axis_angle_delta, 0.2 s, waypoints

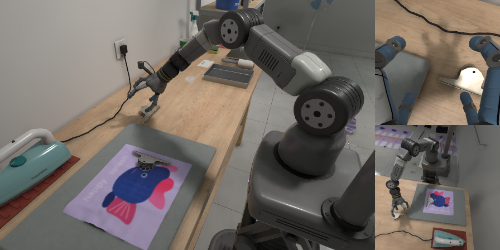R 609 -152 128, 65 23 -73, -24 -84 -49, 103, tips 0 -58 123, 58 0 123, 0 58 123, -58 0 123. Camera 140 502 585, 30 -74 -60, -92 -40 3

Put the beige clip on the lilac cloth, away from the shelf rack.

position: 2.6 -3.9 -0.3; rotation: -0.02 -0.15 -0.99 12.5; gripper: 10.3; thumb: 0.0 0.0 0.0; index: 0.0 0.0 0.0; middle: 0.0 0.1 0.0; ring: 0.0 0.0 0.0
